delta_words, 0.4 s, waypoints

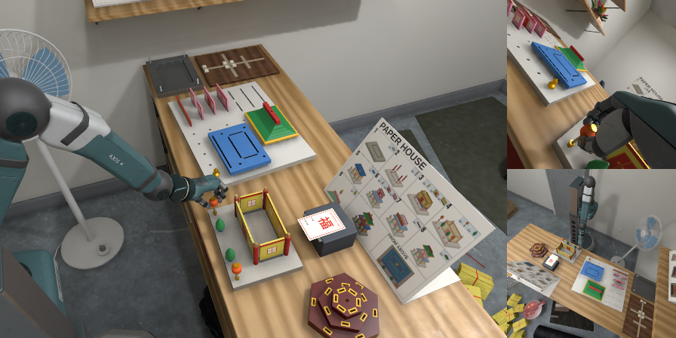R -110 841 687, 17 98 11, 78 -20 59, 19, tips 15 29 124, 24 62 125, 6 64 125. Base. Camera 928, 1 72 70, 100 -1 0

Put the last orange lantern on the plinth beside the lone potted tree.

R down 7 tipaway 0 close 15t500505499i500498499m500497499 B500500500
